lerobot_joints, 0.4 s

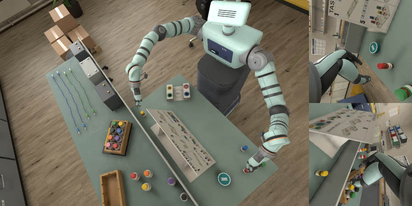R joints 124 39 -117 46 -47 51 110, 738 -114 226, 38 -18 -91, 42 91 0, 25, tips 13 13 104, 13 66 105, 5 37 62. L joints 39 58 20 88 78 -108 3, 559 554 145, 11 40 -91, -96 28 0, 26, tips 13 -13 105, 13 -65 105, 5 -37 63. Torso joints 190. Base. Camera 845 406 1092, -18 -45 -88, -72 67 -19
{"right_j1.pos": 123.9, "right_j2.pos": 39.1, "right_j3.pos": -117.0, "right_j4.pos": 46.5, "right_j5.pos": -47.2, "right_j6.pos": 50.8, "right_j7.pos": 110.0, "right_grip.pos": 31, "right_thumb_x.pos": 12.6, "right_thumb_y.pos": 13.1, "right_thumb_z.pos": 104.3, "right_index_x.pos": 12.8, "right_index_y.pos": 65.6, "right_index_z.pos": 105.0, "right_middle_x.pos": 5.3, "right_middle_y.pos": 36.6, "right_middle_z.pos": 62.4, "left_j1.pos": 39.4, "left_j2.pos": 57.9, "left_j3.pos": 20.5, "left_j4.pos": 87.8, "left_j5.pos": 78.2, "left_j6.pos": -107.9, "left_j7.pos": 3.3, "left_grip.pos": 32, "left_thumb_x.pos": 12.6, "left_thumb_y.pos": -12.8, "left_thumb_z.pos": 104.7, "left_index_x.pos": 13.0, "left_index_y.pos": -65.3, "left_index_z.pos": 105.4, "left_middle_x.pos": 5.3, "left_middle_y.pos": -36.6, "left_middle_z.pos": 62.8, "t1.pos": 190.5, "forward.pos": 0.0, "left.pos": 0.0, "turn_left.pos": 0.0}

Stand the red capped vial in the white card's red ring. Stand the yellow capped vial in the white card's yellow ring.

{"right_j1.pos": 120.3, "right_j2.pos": 42.5, "right_j3.pos": -116.5, "right_j4.pos": 56.4, "right_j5.pos": -47.1, "right_j6.pos": 41.3, "right_j7.pos": 111.7, "right_grip.pos": 32, "right_thumb_x.pos": 12.6, "right_thumb_y.pos": 13.5, "right_thumb_z.pos": 104.5, "right_index_x.pos": 12.8, "right_index_y.pos": 65.8, "right_index_z.pos": 105.0, "right_middle_x.pos": 5.2, "right_middle_y.pos": 36.6, "right_middle_z.pos": 61.7, "left_j1.pos": 37.2, "left_j2.pos": 55.6, "left_j3.pos": 20.3, "left_j4.pos": 88.9, "left_j5.pos": 77.5, "left_j6.pos": -104.8, "left_j7.pos": -0.3, "left_grip.pos": 32, "left_thumb_x.pos": 12.5, "left_thumb_y.pos": -12.9, "left_thumb_z.pos": 104.7, "left_index_x.pos": 12.8, "left_index_y.pos": -64.8, "left_index_z.pos": 105.5, "left_middle_x.pos": 5.4, "left_middle_y.pos": -36.4, "left_middle_z.pos": 63.2, "t1.pos": 190.5, "forward.pos": -0.1, "left.pos": -0.1, "turn_left.pos": 0.0}
